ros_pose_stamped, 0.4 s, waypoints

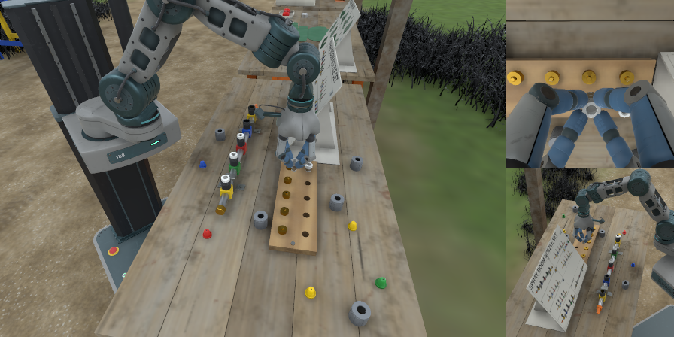R 527 347 99, 0 0 -100, 5 100 0, 17, tips 0 -16 157, 19 0 157, 0 20 157, -17 0 157. Base. Camera 943 -108 588, -61 46 -65, 61 79 -2
pose: {position: {x: 0.5272, y: 0.3473, z: 0.0989}, orientation: {x: 0.023, y: 1.000, z: 0.001, w: 0.002}}
gripper: {position: 0.0169}
thumb: {thumb_x: 0.0000, thumb_y: -0.0161, thumb_z: 0.1574}
index: {index_x: 0.0189, index_y: 0.0000, index_z: 0.1568}
middle: {middle_x: 0.0000, middle_y: 0.0198, middle_z: 0.1574}
ring: {ring_x: -0.0169, ring_y: 0.0000, ring_z: 0.1568}
base: {forward: 0.0000, left: 0.0000, turn_left: 0.000}

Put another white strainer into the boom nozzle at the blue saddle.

pose: {position: {x: 0.4337, y: 0.3316, z: 0.1220}, orientation: {x: 0.023, y: 1.000, z: 0.000, w: 0.000}}
gripper: {position: 0.0023}
thumb: {thumb_x: 0.0000, thumb_y: -0.0059, thumb_z: 0.1529}
index: {index_x: 0.0057, index_y: 0.0000, index_z: 0.1508}
middle: {middle_x: 0.0000, middle_y: 0.0037, middle_z: 0.1497}
ring: {ring_x: -0.0045, ring_y: 0.0000, ring_z: 0.1504}
base: {forward: 0.0003, left: 0.0000, turn_left: 0.000}
